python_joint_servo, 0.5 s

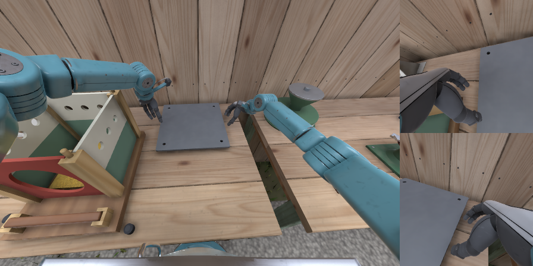R joints 64 21 -51 52 62 -48 28, 681 -151 48, -4 47 -88, 100 -3 -5, 66, tips 15 6 124, 24 87 125, 6 87 125. L joints 107 21 -124 65 93 -66 91, 616 205 110, -20 -24 -95, -67 -68 31, 66, tips 15 -6 124, 24 -87 126, 7 -88 125. Torso joints 330. Base. Head 0 48. Camera 139 0 534, 67 0 -74, 0 -100 0
right.servo_j([1.117, 0.366, -0.889, 0.900, 1.075, -0.842, 0.484])
right.gripper.move(0.066)
right.move_thumb(0.015, 0.006, 0.124)
right.move_index(0.024, 0.087, 0.125)
right.move_middle(0.006, 0.087, 0.125)
left.servo_j([1.874, 0.365, -2.164, 1.134, 1.626, -1.147, 1.582])
left.gripper.move(0.066)
left.move_thumb(0.015, -0.006, 0.124)
left.move_index(0.024, -0.087, 0.126)
left.move_middle(0.007, -0.088, 0.125)
torso.move(0.330)
base.move(0.000, 0.000, 0.000)
head.move(0.001, 0.838)

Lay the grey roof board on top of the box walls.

right.move_index(0.024, 0.088, 0.125)
right.move_middle(0.006, 0.088, 0.125)
left.servo_j([1.771, 0.343, -2.167, 1.079, 1.573, -1.080, 1.603])
left.move_middle(0.007, -0.088, 0.126)
